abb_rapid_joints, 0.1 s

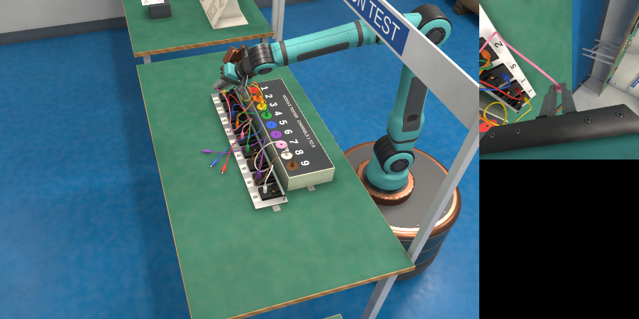R joints 3 -1 104 -31 37 102, 787 -112 998, 63 -35 -69, 77 18 62, 11. Base. Camera 925 1175 1962, -11 -68 -72, -99 17 0
MoveAbsJ [3.3,-0.7,103.8,-31.0,37.5,102.1], vmax, fine, tool0;
g_MoveTo 10.7;
Set_base [0.0,0.0,0.0];

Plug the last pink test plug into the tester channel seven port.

MoveAbsJ [0.8,-6.4,106.6,-22.3,39.6,113.8], vmax, fine, tool0;
g_MoveTo 0.0;
Set_base [-0.1,0.0,0.0];
